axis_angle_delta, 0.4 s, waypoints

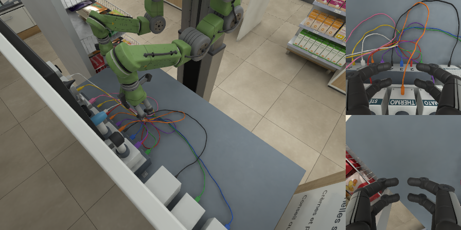R 349 -242 71, 0 0 -100, 50 86 0, 15, tips 19 -16 130, 18 16 130, -18 16 131, -18 -16 131. L 471 196 210, 1 0 -100, -9 100 0, 46, tips 19 32 132, 18 -31 131, -18 -31 131, -18 31 131. Base. Camera 633 580 821, -35 -38 -85, -74 67 1

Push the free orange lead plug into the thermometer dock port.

right position: 0.0 0.0 0.0; gripper: 1.5; thumb: 0.0 0.0 0.0; index: 0.0 0.0 0.0; middle: 0.0 0.0 0.0; ring: 0.0 -0.1 0.0
left position: -5.9 -0.5 1.0; rotation: 0.03 1.00 -0.03 0.7; gripper: 5.0; thumb: 0.0 0.1 0.0; index: 0.0 -0.2 0.1; middle: 0.0 -0.2 0.0; ring: 0.0 0.2 0.0
